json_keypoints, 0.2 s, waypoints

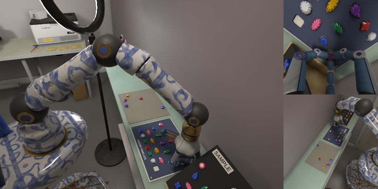R 420 -412 861, -1 0 -100, 99 -16 -1, 15, tips 0 -16 132, 14 6 132, -14 7 132. Base. Camera 43 -568 1467, 55 58 -60, 73 -68 1
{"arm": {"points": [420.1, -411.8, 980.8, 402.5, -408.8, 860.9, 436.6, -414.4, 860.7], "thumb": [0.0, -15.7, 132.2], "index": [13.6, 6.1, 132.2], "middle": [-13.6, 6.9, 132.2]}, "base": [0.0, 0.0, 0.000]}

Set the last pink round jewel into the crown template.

{"arm": {"points": [419.6, -411.5, 971.4, 409.1, -409.5, 851.5, 428.9, -412.8, 851.4], "thumb": [0.0, -13.6, 131.2], "index": [9.5, 4.1, 129.7], "middle": [-10.3, 4.5, 130.1]}, "base": [0.1, 0.0, 0.000]}
